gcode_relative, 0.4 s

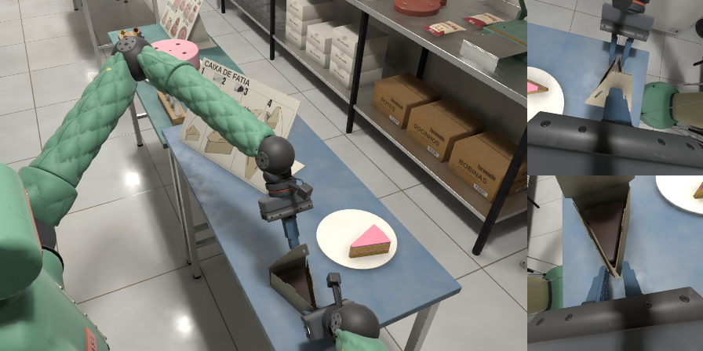R 613 -141 32, 7 68 -73, 100 -10 0, 23. L 623 -32 158, -6 -53 -85, -99 10 0, 0. Camera 219 -611 960, 37 66 -65, 87 -49 0

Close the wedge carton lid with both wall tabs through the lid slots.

T1 G91 G1 X0.0 Y0.1 Z0.0 A0.0 B0.0 C0.0 S22.8
T2 G91 G1 X-5.1 Y-49.5 Z-27.7
